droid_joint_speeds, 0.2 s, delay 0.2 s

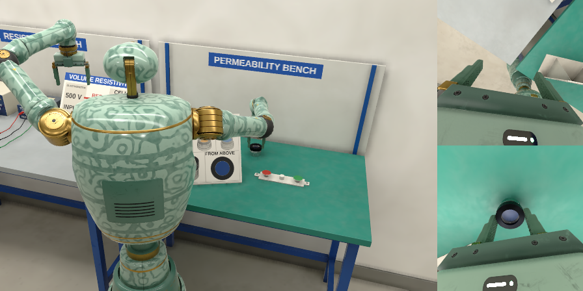R joints 59 53 -50 55 -146 104 157, 514 -531 51, 0 -1 -100, -25 -97 1, 57. L joints 137 44 -113 88 161 -122 82, 478 275 399, 0 0 -100, 0 -100 0, 110. Torso joints 367. Base. Camera -1149 -109 976, 87 -12 -48, -12 -99 3

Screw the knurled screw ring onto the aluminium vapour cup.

[0.01, 0.04, 0.01, 0.05, 0.02, 0.04, -0.01, 0.37, 0.01, 0.02, 0.00, 0.02, 0.00, 0.00, 0.01, 0.00, 0.000, 0.000, 0.000, 0.00]
